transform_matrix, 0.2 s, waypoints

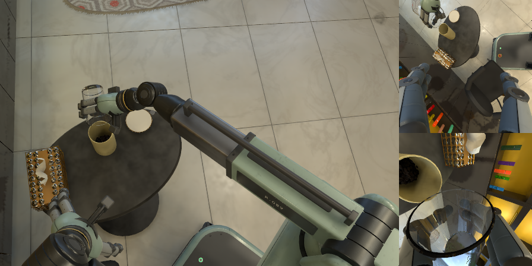R 762 -109 905, 66 44 -61, 35 53 77, 14, tips 0 -32 144, 12 -2 144, -12 0 145. L 490 114 1152, 21 -25 -94, -97 5 -23, 126, tips 0 75 145, 12 -74 147, -12 -74 147. Camera 337 112 1880, 12 -36 -93, -80 -58 12
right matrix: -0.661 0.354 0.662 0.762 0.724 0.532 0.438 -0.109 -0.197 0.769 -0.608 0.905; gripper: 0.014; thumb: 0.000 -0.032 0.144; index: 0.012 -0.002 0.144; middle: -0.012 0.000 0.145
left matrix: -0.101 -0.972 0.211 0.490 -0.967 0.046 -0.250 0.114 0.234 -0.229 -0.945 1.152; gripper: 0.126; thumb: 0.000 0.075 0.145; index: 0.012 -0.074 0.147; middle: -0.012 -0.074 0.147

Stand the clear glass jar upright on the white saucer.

right matrix: -0.607 0.516 0.604 0.757 0.795 0.397 0.459 -0.120 -0.003 0.759 -0.651 0.906; gripper: 0.000; thumb: 0.000 -0.017 0.141; index: 0.012 -0.016 0.139; middle: -0.012 -0.015 0.139
left matrix: -0.101 -0.972 0.211 0.490 -0.967 0.047 -0.250 0.114 0.234 -0.229 -0.945 1.152
